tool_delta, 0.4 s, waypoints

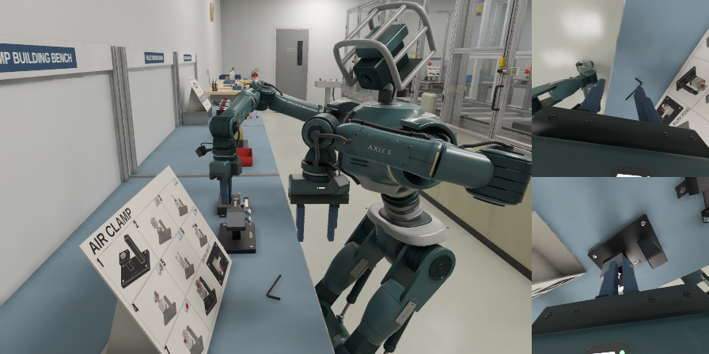R -112 389 1028, 1 100 0, 31 0 95, 9. L 101 337 694, -1 100 0, -100 -1 -5, 50. Base. Camera 517, 0 30 95, 100 0 0

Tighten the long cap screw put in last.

R500502500500500525491 L500500500 B500500500
